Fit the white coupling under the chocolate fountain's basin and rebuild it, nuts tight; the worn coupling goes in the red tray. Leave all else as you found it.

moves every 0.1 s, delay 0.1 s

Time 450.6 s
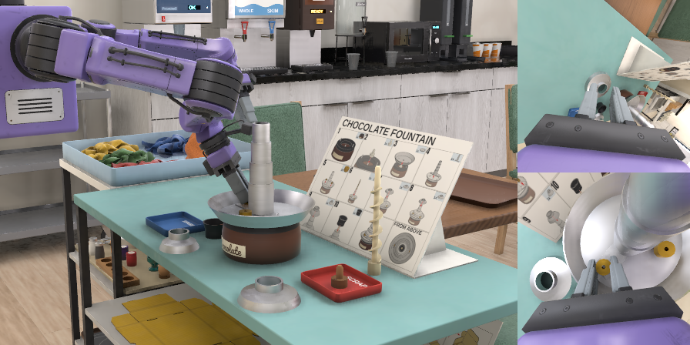C513 R495608642548587488475500403025e482535571 L495579731536584460557446438026e394522734

R499499500500562500500
R499499500500563500500e498493543
R499500501500564500500
R499500501500566500500e496493531
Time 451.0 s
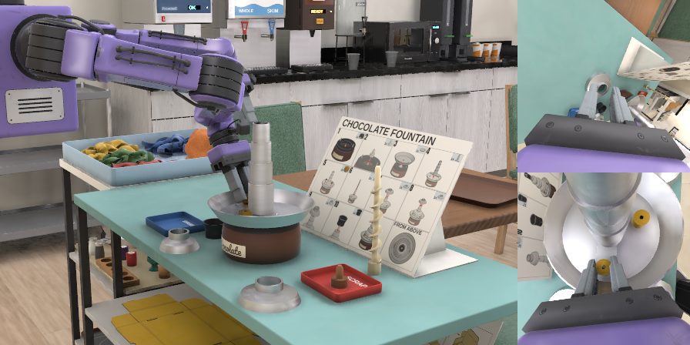C513 R495608641529587460419500441025e481533585 L495579731536584460557446438026e394522734

R499500501500568500500
R499500501500569500500e498494519
R499500502500570500500
R499500502500569500500e501498500
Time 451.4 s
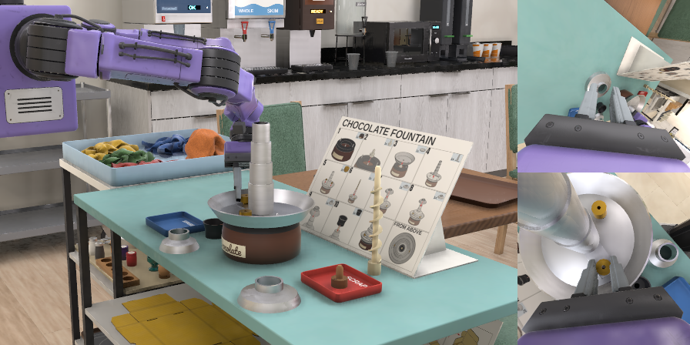C513 R494608641494587450401500512025e481530592 L495579731536584460557446438026e394522734

R499500502500567500500
R500501502500559500500
R500501502500546500511e503500482
R501500501500519500500
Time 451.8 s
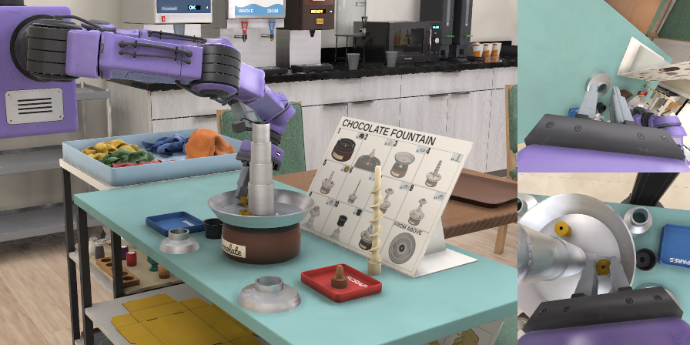C513 R493608641463587466432500574025e482530588 L495579731536584460557446438026e394522734

R502500501500490500500
R502499501500462500500e496502514
R501499501500444500500
R501499500500434500500e497503512
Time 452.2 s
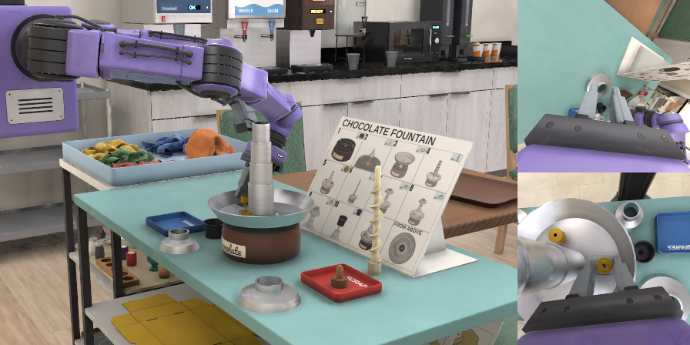C513 R494608642467587463424499566036e481530591 L495580731536584460557446438026e394522734

R501499500499429499500
R502499500499427499500e501505494
R502499501500427499500
R502499501500427500500e503512472
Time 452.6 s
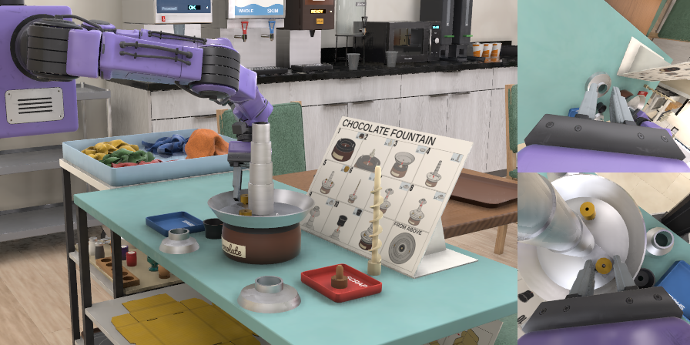C513 R494608642504587450400500492036e481531590 L495580731536584460557446438026e394522734

R502498501500427500500
R501499501499427500500e501516456
R501500501500430499500
R501501501500438499500
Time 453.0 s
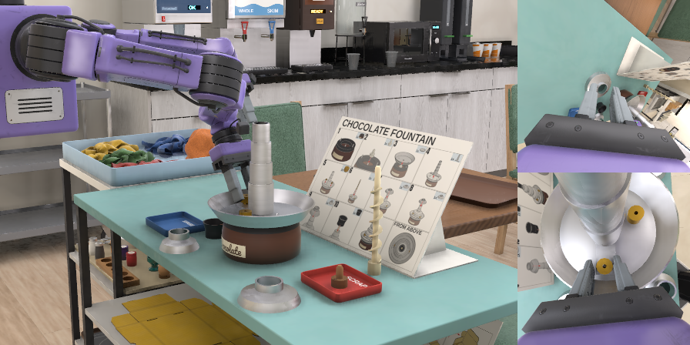C513 R495607642538587469438499422036e482536577 L495579731536584460557446438026e394522733

R502501501500450499500e497505458
R501500501500467499500
hold
hold
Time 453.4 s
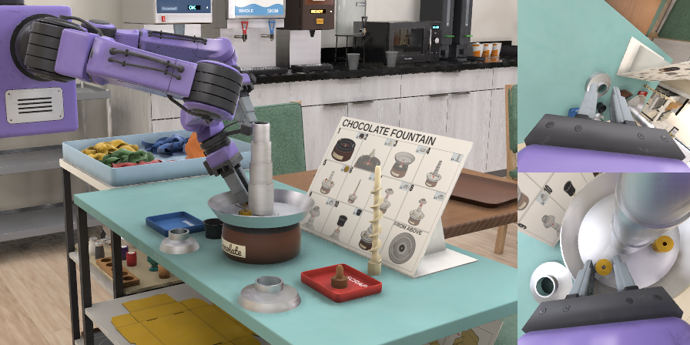C513 R495608642550587493486500401036e481537566 L495579731536584460557446438026e394522734

hold
hold
hold
R500500499500513500481
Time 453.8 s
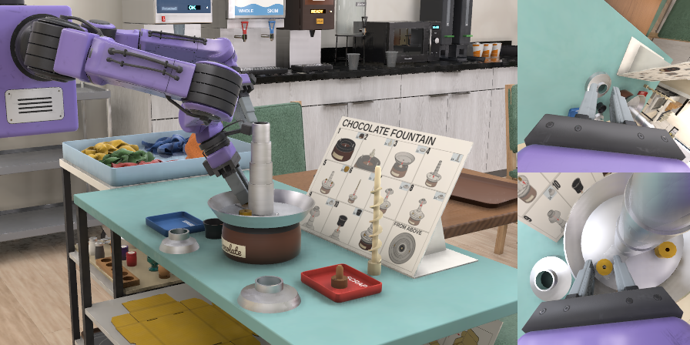C513 R495608642550587495489500401036e481537566 L495579731536584460557446438026e394522734

R499500499500527500500
R499499500500545500500e502500539
R498499500500557500500
R498499500500565500500
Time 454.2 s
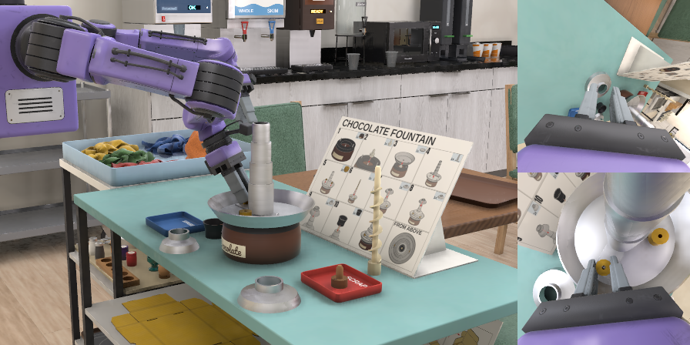C513 R495608642543587475451500413025e481536575 L495580731536584460557446438026e394522734

R498499501500568500500e498491545
R498499501500570500500
R498499502501571499500e497491532
R498499502501573499500
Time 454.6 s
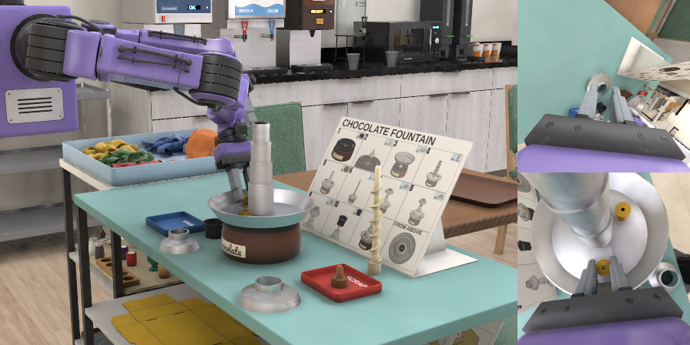C513 R494608641513586451404499472025e481533589 L495579731536584460557446438026e394522734

R499500502501574499500e499494514
R499500503500575499500
R499500503500573499500e502499492
R500500503500565499500
